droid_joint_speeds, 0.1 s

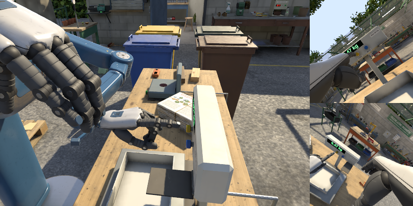R joints 1 115 18 112 103 -65 31, 621 -485 552, 0 0 -100, 100 0 0, 136, tips 21 -15 175, 30 148 177, 6 149 178, -18 150 173, -40 147 146. L joints 72 3 -94 100 -6 -98 93, 747 -215 234, 64 0 -76, -76 0 -64, 21, tips 35 -86 162, 38 -203 138, 7 -54 149, -14 -51 144, -39 -106 155. Torso joints 480. Camera 840 -755 731, -13 85 -51, 99 14 -2

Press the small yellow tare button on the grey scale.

[-0.01, 0.00, 0.00, 0.00, 0.00, 0.00, 0.00, 0.00, 0.000, 0.000, 0.000, 0.000, 0.000, 0.000, 0.000, 0.000, 0.000, 0.000, 0.000, 0.000, 0.000, 0.000, 0.000, -0.01, -0.03, 0.00, -0.06, 0.00, 0.03, 0.00, 0.85, 0.000, 0.000, 0.000, 0.000, 0.000, 0.000, 0.000, 0.000, 0.000, 0.000, 0.000, 0.000, 0.000, 0.000, 0.000, 0.000]
